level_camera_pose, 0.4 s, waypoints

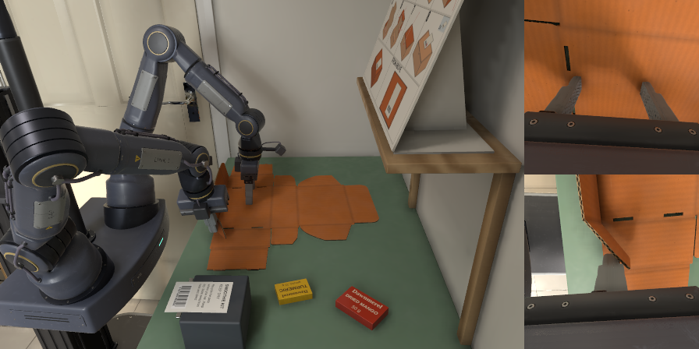R -162 553 797, 8 97 25, 100 -7 -6, 0. L -78 587 1012, -9 100 0, -5 0 -100, 79. Base. Camera 603, -3 46 89, 100 7 0
R459638449508597525600493494000 L480647503491600500495500400079 B500500500

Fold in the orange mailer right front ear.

R468637465501597525600500495000 L480649503490599501494500400080
